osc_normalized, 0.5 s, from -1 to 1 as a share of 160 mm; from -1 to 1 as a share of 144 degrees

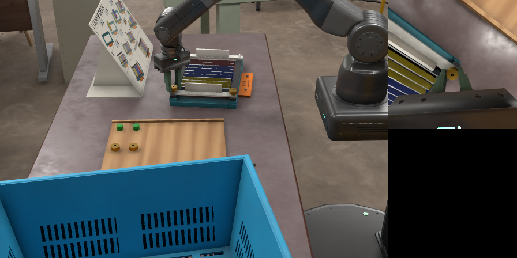R 623 -172 63, 0 0 -100, 81 58 0, 24. Base. Camera 516 1531 951, 2 -85 -53, -100 -1 -2

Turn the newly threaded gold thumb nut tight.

[-0.003, -0.003, 0.000, 0.002, 0.000, -0.414, 0.99, 0.000, 0.000, 0.000]
